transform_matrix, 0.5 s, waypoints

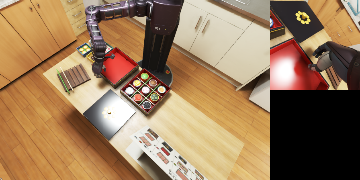R 490 -334 93, -26 9 -96, 91 -30 -28, 30, tips 12 18 104, 17 61 105, 3 61 105, -10 61 102, -23 63 92. Base. Camera 976 -43 879, -46 -7 -89, -18 98 2
matrix: 0.313 0.913 -0.263 0.490 0.950 -0.301 0.086 -0.334 -0.001 -0.277 -0.961 0.093; gripper: 0.030; thumb: 0.012 0.018 0.104; index: 0.017 0.061 0.105; middle: 0.003 0.061 0.105; ring: -0.010 0.061 0.102; little: -0.023 0.063 0.092
base: 0.000 0.000 0.000

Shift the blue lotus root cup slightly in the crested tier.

matrix: 0.311 0.913 -0.264 0.490 0.950 -0.299 0.085 -0.334 -0.001 -0.277 -0.961 0.092; gripper: 0.047; thumb: 0.012 -0.004 0.105; index: 0.013 0.084 0.105; middle: 0.004 0.037 0.078; ring: -0.009 0.036 0.081; little: -0.019 0.044 0.083
